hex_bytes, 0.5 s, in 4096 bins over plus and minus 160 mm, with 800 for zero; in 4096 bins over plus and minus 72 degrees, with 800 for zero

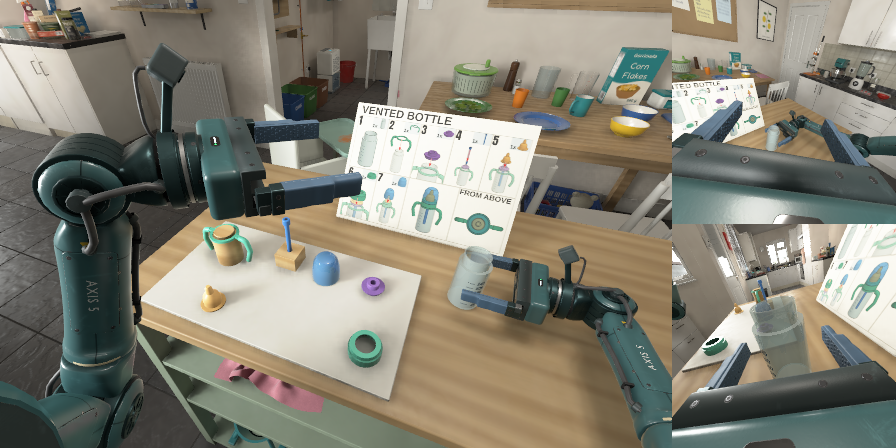R 263 458 420, -89 9 45, 46 1 89, 100. L -11 150 309, 93 7 37, 36 6 -93, 110. Base. Head 16 38. Camera 530, 0 62 78, 100 0 0

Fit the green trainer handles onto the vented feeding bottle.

7FC7F9813800800800745800800800800800800000800800800800800
